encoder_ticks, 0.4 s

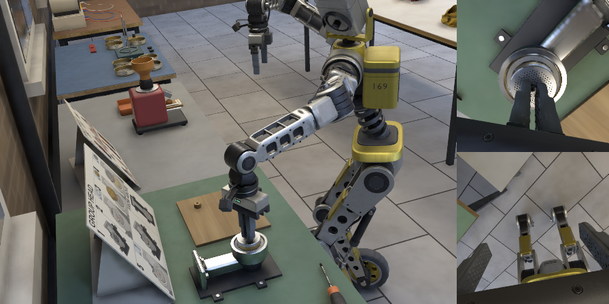R joints 121 14 -86 96 -58 97 -95, 342 9 1131, 0 0 -100, 0 -100 0, 110. L joints 26 106 -51 55 -65 79 -164, 213 734 949, 0 0 -100, 89 -46 0, 7. Torso joints 386. Base. Camera -104 1718 1709, 29 -84 -46, -95 -28 -10
3427,2203,1066,3138,1383,3154,969,110,2347,3249,1467,2678,1314,2948,179,7,386,0,0,2048

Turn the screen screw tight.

3427,2203,1066,3137,1383,3154,969,110,2346,3252,1463,2682,1317,2946,194,22,386,0,0,2048
